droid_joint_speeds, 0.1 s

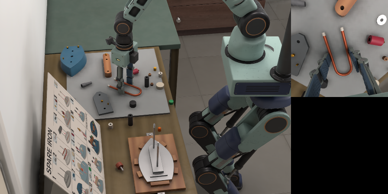R joints -8 36 -6 113 7 32 27, 480 21 810, 0 0 -100, -50 -87 0, 52. Torso joints 321. Base. Camera 420 1418 1988, -1 -75 -66, -100 1 1

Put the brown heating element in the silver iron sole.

[-0.02, -0.10, -0.02, 0.01, -0.01, 0.08, 0.01, 0.71, 0.000, 0.000, 0.000, 0.00]
